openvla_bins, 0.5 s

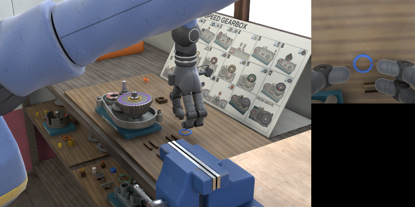R 86 53 1246, 2 92 40, 36 37 -86, 37, tips 0 -30 159, 15 29 160, -15 29 160. Base. Camera 597, -2 -92 -40

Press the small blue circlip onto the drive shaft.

129 153 139 128 128 128 62 128 128 128 128 128 128 128 128 128 128 128 128
